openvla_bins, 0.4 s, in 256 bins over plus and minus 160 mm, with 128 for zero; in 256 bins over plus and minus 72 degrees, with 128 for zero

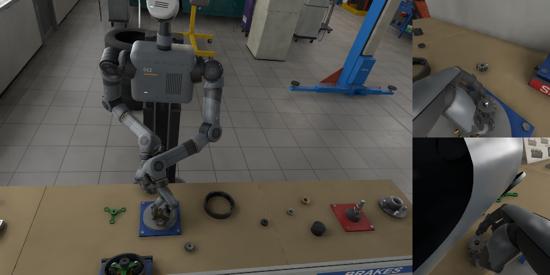R -250 238 1305, 41 87 29, -62 50 -61, 19, tips 17 21 123, 25 68 124, 6 44 72, -13 40 64. L -182 339 1151, -35 93 11, -92 -36 14, 28, tips 17 -15 124, 26 -77 125, 6 -44 75, -13 -40 67. Base. Camera 1034, 13 -78 -62

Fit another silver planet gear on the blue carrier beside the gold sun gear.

128 128 128 128 128 128 11 128 129 127 128 127 128 128 128 125 128 128 125 129 126 127 128 128 128 70 128 128 128 128 128 128 128 128 128 128 128 128 128 128 128
